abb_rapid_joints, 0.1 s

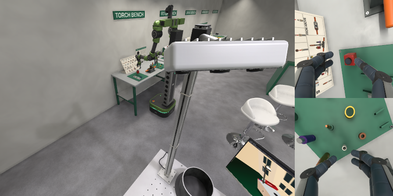R joints 17 1 82 -11 -43 -163, 505 -362 884, 0 0 -100, -88 48 0, 34, tips 0 -26 145, 12 26 146, -12 25 147. L joints -6 10 75 4 -102 -13, 545 138 911, 37 -25 -90, -88 22 -42, 52, tips 0 35 145, 12 -34 147, -12 -34 147. Torso joints 824. Base. Camera -1060 1830 1866, 51 -63 -59, -77 -64 1
T_ROB_R: MoveAbsJ [16.6,0.5,81.8,-11.0,-43.1,-162.8], vmax, fine, tool0;
T_ROB_R: g_MoveTo 34.5;
T_ROB_R: Set_thumb [0.0,-26.0,145.2];
T_ROB_R: Set_index [11.5,25.8,146.4];
T_ROB_R: Set_middle [-11.5,25.3,146.6];
T_ROB_L: MoveAbsJ [-5.6,10.5,75.4,4.3,-101.7,-13.0], vmax, fine, tool0;
T_ROB_L: g_MoveTo 51.9;
T_ROB_L: Set_thumb [0.0,35.0,145.3];
T_ROB_L: Set_index [11.5,-33.9,146.8];
T_ROB_L: Set_middle [-11.5,-34.1,146.9];
Set_torso [824.2];
Set_base [0.0,0.0,0.0];

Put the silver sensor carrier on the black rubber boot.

T_ROB_R: g_MoveTo 34.8;
T_ROB_R: Set_thumb [0.0,-26.8,145.2];
T_ROB_R: Set_index [11.5,25.8,146.7];
T_ROB_R: Set_middle [-11.5,25.7,146.7];
T_ROB_L: MoveAbsJ [2.7,10.0,73.0,12.5,-102.0,2.4], vmax, fine, tool0;
T_ROB_L: g_MoveTo 52.0;
T_ROB_L: Set_thumb [0.0,35.4,145.3];
T_ROB_L: Set_index [11.5,-33.2,146.9];
T_ROB_L: Set_middle [-11.5,-33.4,147.0];
Set_base [0.0,0.2,0.0];
